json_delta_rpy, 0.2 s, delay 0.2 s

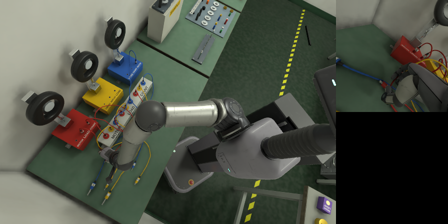R 533 -268 21, 16 7 -98, 38 -92 0, 11, tips 14 23 90, 14 56 91, 6 37 62, -9 34 55. Base. Camera 428 -128 891, -31 -24 -92, -86 48 17

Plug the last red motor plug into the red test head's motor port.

{"arm": {"position": {"x": 1.7, "y": 0.3, "z": -5.8}, "grip": 0.13, "thumb": {"thumb_x": -0.4, "thumb_y": -1.9, "thumb_z": 1.6}, "index": {"index_x": -0.3, "index_y": 2.6, "index_z": 0.7}, "middle": {"middle_x": -1.0, "middle_y": 0.0, "middle_z": -0.1}}}
